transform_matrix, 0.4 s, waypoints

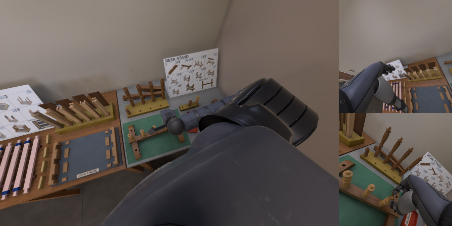R 342 -220 140, 6 -2 -100, 92 -39 6, 9, tips 15 30 124, 15 62 125, 6 45 65, -10 41 58, -22 41 52. L 562 218 616, 0 0 -100, -100 0 0, 96, tips 15 12 123, 21 -106 124, 4 -106 125, -13 -107 122, -28 -104 102. Base. Head -41 62. Camera 99 -42 800, 36 -31 -88, -65 -76 0
right matrix: 0.394 0.917 0.058 0.342 0.919 -0.393 -0.022 -0.220 0.002 0.062 -0.998 0.140; gripper: 0.009; thumb: 0.015 0.030 0.124; index: 0.015 0.062 0.125; middle: 0.006 0.045 0.065; ring: -0.010 0.041 0.058; little: -0.022 0.041 0.052
left matrix: 0.000 -1.000 0.000 0.562 -1.000 0.000 -0.001 0.218 0.001 0.000 -1.000 0.616; gripper: 0.096; thumb: 0.015 0.012 0.123; index: 0.021 -0.106 0.124; middle: 0.004 -0.106 0.125; ring: -0.013 -0.107 0.122; little: -0.028 -0.104 0.102
base: 0.000 0.000 0.000
head: -0.710 1.074

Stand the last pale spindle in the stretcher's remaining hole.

right matrix: 0.526 0.849 0.049 0.355 0.850 -0.526 -0.026 -0.331 0.004 0.056 -0.998 0.155; thumb: 0.015 0.030 0.125; index: 0.015 0.064 0.126; middle: 0.006 0.044 0.072; ring: -0.010 0.040 0.065; little: -0.021 0.039 0.058
head: -0.708 1.073
